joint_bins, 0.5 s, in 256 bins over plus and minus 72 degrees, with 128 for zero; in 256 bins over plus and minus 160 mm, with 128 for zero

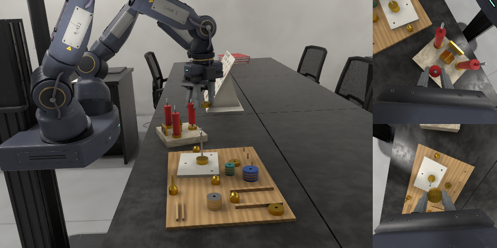R joints -20 35 -8 88 -17 63 83, 504 -134 222, 0 0 -100, 88 48 0, 35. L joints -2 41 -12 92 10 61 47, 457 182 129, -23 -37 -90, -86 52 0, 27. Torso joints 504. Base. Camera 481 -1149 483, -4 95 -31, 100 2 -6

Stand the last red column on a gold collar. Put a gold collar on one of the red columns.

128 128 128 128 128 128 128 67 129 130 128 128 128 126 127 98 128 128 128 128
